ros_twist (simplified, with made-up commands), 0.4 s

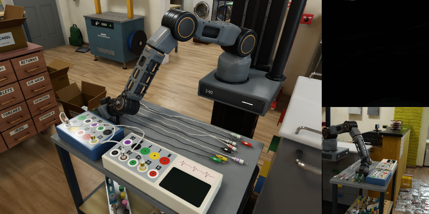R 527 -389 863, 4 -89 -46, 100 4 0, 24. Base. Camera 1004 283 1372, -69 -50 -53, -59 81 1

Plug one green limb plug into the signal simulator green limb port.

twist: {linear: {x: 0.000, y: 0.000, z: 0.005}, angular: {x: 0.00, y: 0.00, z: 0.00}}
gripper: {position: 0.008}
cmd_vel: {linear: {x: 0.000, y: 0.000}, angular: {z: 0.000}}
